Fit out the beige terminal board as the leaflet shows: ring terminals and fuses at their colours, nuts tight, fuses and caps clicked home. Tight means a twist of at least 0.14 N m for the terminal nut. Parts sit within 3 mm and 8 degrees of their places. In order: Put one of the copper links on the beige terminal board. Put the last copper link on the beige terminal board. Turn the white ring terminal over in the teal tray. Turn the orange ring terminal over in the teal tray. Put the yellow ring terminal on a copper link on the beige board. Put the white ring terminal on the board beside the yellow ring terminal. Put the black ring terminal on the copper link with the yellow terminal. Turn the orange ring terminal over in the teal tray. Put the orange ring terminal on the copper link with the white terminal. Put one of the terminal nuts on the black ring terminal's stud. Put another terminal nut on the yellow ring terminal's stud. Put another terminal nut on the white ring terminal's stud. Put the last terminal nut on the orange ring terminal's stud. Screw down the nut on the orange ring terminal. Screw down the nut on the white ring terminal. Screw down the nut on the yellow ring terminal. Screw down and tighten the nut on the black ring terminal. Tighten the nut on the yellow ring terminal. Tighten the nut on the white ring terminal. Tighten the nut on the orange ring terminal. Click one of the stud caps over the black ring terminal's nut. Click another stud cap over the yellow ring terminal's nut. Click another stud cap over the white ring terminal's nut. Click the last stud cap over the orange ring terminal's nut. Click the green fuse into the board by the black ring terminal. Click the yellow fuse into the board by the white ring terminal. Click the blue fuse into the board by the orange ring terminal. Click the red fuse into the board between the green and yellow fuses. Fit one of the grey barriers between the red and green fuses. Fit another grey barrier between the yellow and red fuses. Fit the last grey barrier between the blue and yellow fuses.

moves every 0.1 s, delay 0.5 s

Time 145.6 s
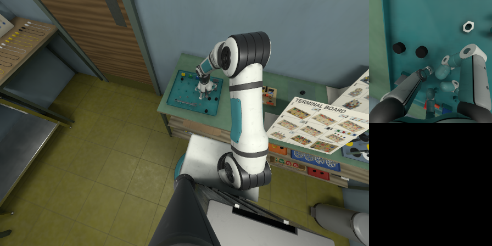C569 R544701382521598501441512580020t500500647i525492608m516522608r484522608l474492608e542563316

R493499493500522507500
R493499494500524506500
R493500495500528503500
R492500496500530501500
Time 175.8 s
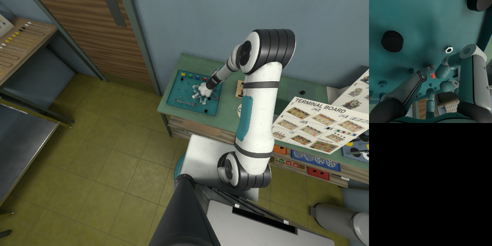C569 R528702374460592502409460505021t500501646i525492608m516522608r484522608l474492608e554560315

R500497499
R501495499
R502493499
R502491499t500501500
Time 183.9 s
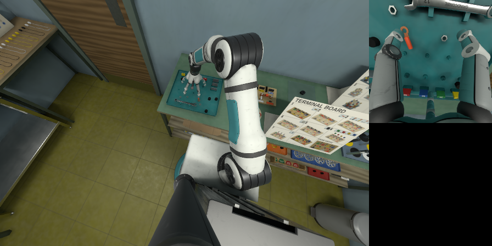C569 R518692391500600500455500589158t500410647i585473646m553572646r447573647l415472646e537563315

Rt500593479i451520506m469458506r531461506l547521506
Rt500565476i463515502m475466500r526467501
Rt500532482m487483498r515481498
Ri488504498m496496500r505493499l507503499
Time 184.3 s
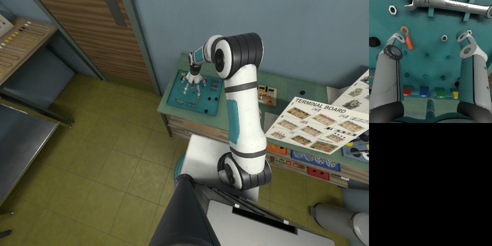C569 R518692391500600500455500589153t500420651i581474649m551570648r450570649l417474648e537563315

Ri491502496m499498498r503495496l509502496
Rt500493505i490501485m497496486r502495486l512500485
Rt500489507i494498467m498496466r502493467l509497467
Rt500485509i504495459m501500458r496501459l498494459
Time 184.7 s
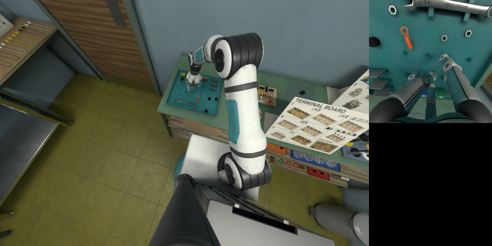C569 R518692391500600500455500589039t500517637i535493657m518525656r482529657l465495656e537563315

Rt500487508i509495468m503505469r497504468l492494469
Rt500490506m502506483r498507481
Rt500493504r498504494
Rm501502497r498503497l498499498
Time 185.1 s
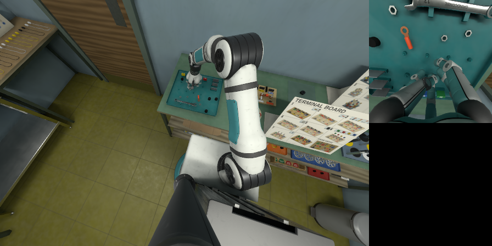C569 R518692391500600500455500589023t500518636i519497647m512517648r489517648l480498647e537563315

R502498497500501500500m501501498r499501499
R509496491500507500500
R518494484500514500500
R526492477500520500500
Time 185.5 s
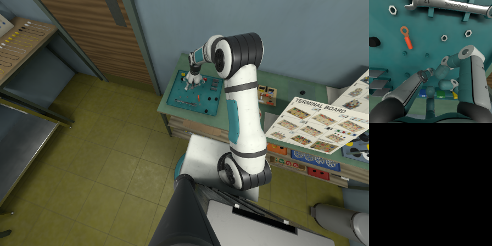C569 R518692391500600500455500589021t500505644i524492609m515520611r485520610l476492610e538563315

R529491474500523500500
R524492478500520500500
R517494485499514500500
R509497492499507500500
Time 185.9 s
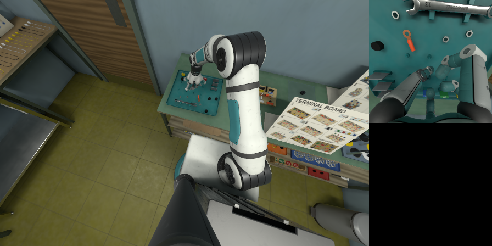C569 R521692388500600500462500592021t500501646i525492609m516522608r484522608l474491608e538562314

hold
hold
hold
R496509499
